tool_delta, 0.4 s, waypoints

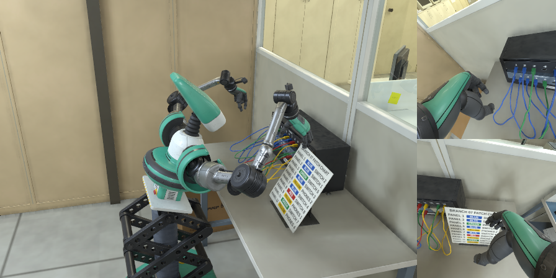R 337 629 1414, -20 89 41, 96 27 -11, 80, tips 15 -1 124, 21 94 125, 4 94 125, -13 94 122, -28 95 107. L 192 722 2025, 19 98 -12, -54 0 -84, 14, tips 15 -26 124, 15 -67 125, 7 -43 74, -10 -40 66, -21 -39 59. Base. Camera 1776, 0 41 91, 100 0 0

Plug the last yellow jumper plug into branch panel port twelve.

done
